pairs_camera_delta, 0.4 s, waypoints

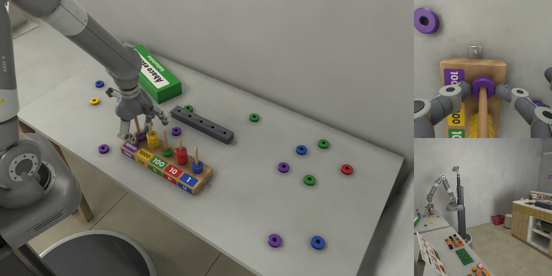R -223 -14 1142, 2 68 73, 57 -61 55, 34, tips 0 -30 175, 30 95 176, 0 28 178, -30 95 176. Base. Camera 880, -2 -68 -73

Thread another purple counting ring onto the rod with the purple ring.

position x=+0 y=-5 z=-5 grip=+10 thumb thumb_x=+0 thumb_y=-6 thumb_z=+0 index index_x=+0 index_y=+12 index_z=-6 middle middle_x=+0 middle_y=+5 middle_z=+0 ring ring_x=+0 ring_y=+12 ring_z=-6
